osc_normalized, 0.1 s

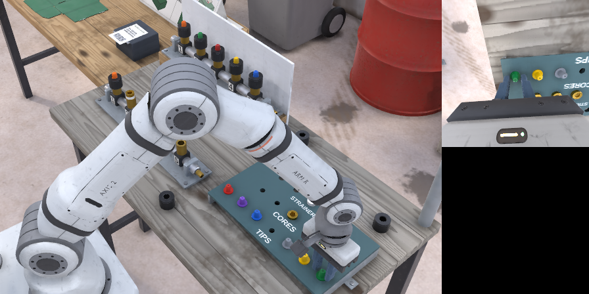R 510 -268 65, -1 1 -100, -7 100 1, 24. Base. Camera -29 -668 1048, 41 59 -70, 82 -58 -1

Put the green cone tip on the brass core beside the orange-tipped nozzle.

[0.001, 0.000, -0.013, 0.000, 0.000, 0.000, 0.56, 0.000, 0.000, 0.000]
